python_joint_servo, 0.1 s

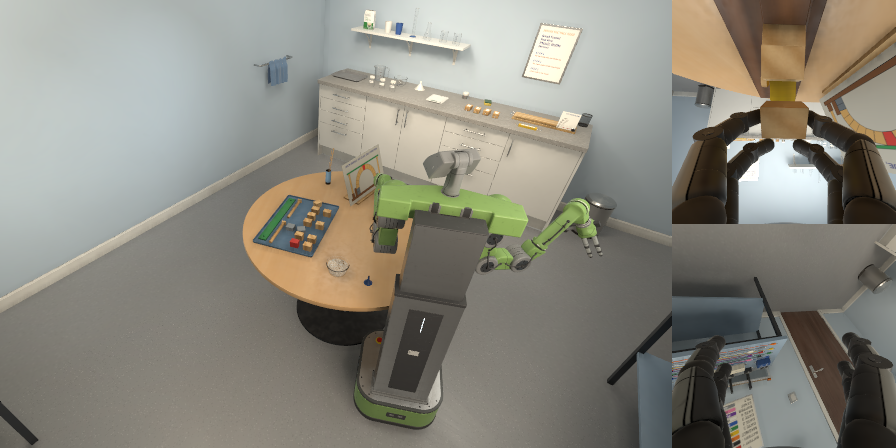R joints 70 9 65 79 128 138 67, 267 -712 342, 24 -66 -71, 94 -3 34, 126, tips 18 -74 147, 18 74 147, -18 74 147, -18 -74 147. L joints 7 7 48 66 46 -84 -89, 730 190 187, 77 -25 -59, 31 95 0, 41, tips 18 28 147, 18 -29 147, -18 -19 145, -18 19 145. Torso joints 609. Base. Camera -1183 252 1332, 79 11 -61, 18 -98 6
right.servo_j([1.227, 0.151, 1.143, 1.371, 2.233, 2.406, 1.166])
right.gripper.move(0.126)
right.move_thumb(0.018, -0.074, 0.147)
right.move_index(0.018, 0.074, 0.147)
right.move_middle(-0.018, 0.074, 0.147)
right.move_ring(-0.018, -0.074, 0.147)
left.servo_j([0.124, 0.120, 0.833, 1.157, 0.798, -1.464, -1.547])
left.gripper.move(0.041)
left.move_thumb(0.018, 0.028, 0.147)
left.move_index(0.018, -0.029, 0.147)
left.move_middle(-0.018, -0.019, 0.145)
left.move_ring(-0.018, 0.019, 0.145)
torso.move(0.609)
base.move(0.000, 0.000, 0.000)

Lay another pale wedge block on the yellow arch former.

left.servo_j([0.111, 0.125, 0.821, 1.159, 0.780, -1.428, -1.559])
left.gripper.move(0.026)
left.move_thumb(0.018, 0.024, 0.146)
left.move_index(0.018, -0.023, 0.146)
left.move_middle(-0.018, -0.023, 0.146)
left.move_ring(-0.018, 0.024, 0.146)
